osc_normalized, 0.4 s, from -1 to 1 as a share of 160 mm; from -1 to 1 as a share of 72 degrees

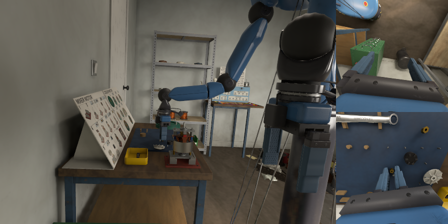R 520 -241 32, 0 0 -100, -19 98 0, 18. L 345 510 201, 0 0 -100, 0 100 0, 94. Base. Camera 589 848 350, -8 -98 -16, -100 7 6

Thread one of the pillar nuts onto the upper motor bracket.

[-0.002, 0.000, -0.038, 0.000, 0.000, 0.000, 0.99, 0.000, 0.000, 0.000, 0.000, 0.000, 0.000, -1.00, 0.000, 0.000, 0.000]
